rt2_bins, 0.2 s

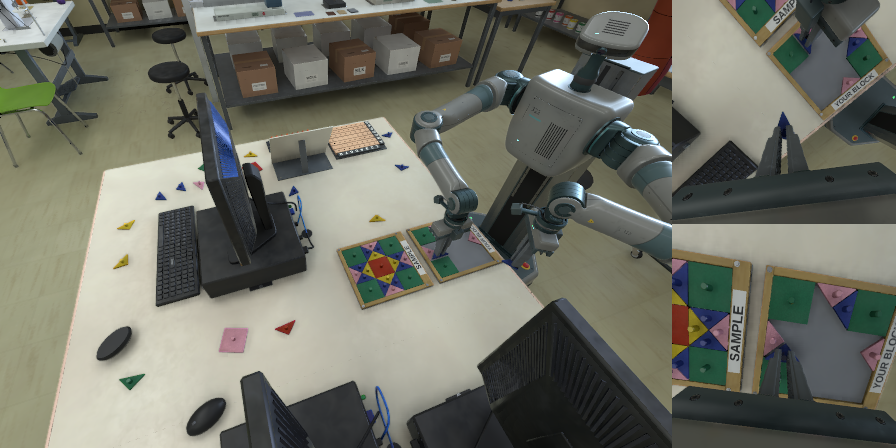R 619 100 38, 0 0 -100, -98 18 0, 11. L 541 301 178, 1 0 -100, -70 -71 0, 10. Base. Camera 1279 476 959, -33 -56 -76, -87 50 0

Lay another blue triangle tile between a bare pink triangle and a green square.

0 128 127 126 128 128 128 242 128 128 128 128 128 128 242 128 128 128
